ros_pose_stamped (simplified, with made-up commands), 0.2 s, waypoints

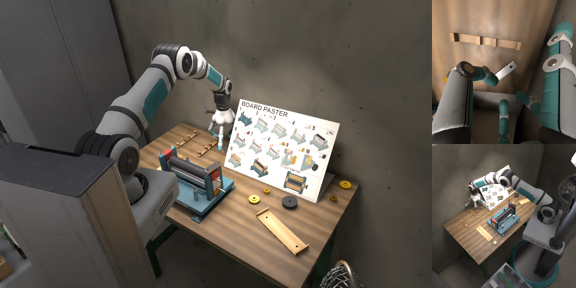R 738 -29 71, 0 1 -100, 43 -90 -1, 41, tips 0 -29 132, 109 -35 132, 17 23 132, -17 23 132, -113 -37 129. Base. Camera -377 -472 841, 76 34 -56, 35 -93 -9
pose: {position: {x: 0.7377, y: -0.0294, z: 0.0711}, orientation: {x: -0.975, y: -0.221, z: 0.001, w: 0.004}}
gripper: {position: 0.0413}
thumb: {thumb_x: 0.0000, thumb_y: -0.0289, thumb_z: 0.1321}
index: {index_x: 0.1093, index_y: -0.0352, index_z: 0.1325}
middle: {middle_x: 0.0172, middle_y: 0.0231, middle_z: 0.1323}
ring: {ring_x: -0.0166, ring_y: 0.0228, ring_z: 0.1321}
little: {little_x: -0.1132, little_y: -0.0365, little_z: 0.1287}
base: {forward: 0.0000, left: 0.0000, turn_left: 0.000}

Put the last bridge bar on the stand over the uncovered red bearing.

pose: {position: {x: 0.7377, y: -0.0307, z: 0.0468}, orientation: {x: -0.977, y: -0.213, z: 0.001, w: -0.001}}
index: {index_x: 0.1133, index_y: -0.0365, index_z: 0.1285}
middle: {middle_x: 0.0170, middle_y: 0.0226, middle_z: 0.1324}
ring: {ring_x: -0.0168, ring_y: 0.0236, ring_z: 0.1322}
little: {little_x: -0.1133, little_y: -0.0365, little_z: 0.1286}
base: {forward: -0.0001, left: -0.0002, turn_left: 0.000}
